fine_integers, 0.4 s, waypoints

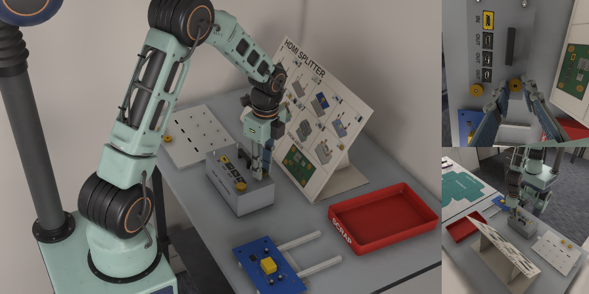R 458 182 962, 0 0 -100, 93 37 0, 25. Base. Camera -137 -770 1970, 34 69 -64, 89 -45 0
45756,18221,96231,17638,25989,22,2484,0,0,0

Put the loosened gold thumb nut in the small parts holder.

45755,18222,96535,3596,31203,24,1864,-53,-20,2
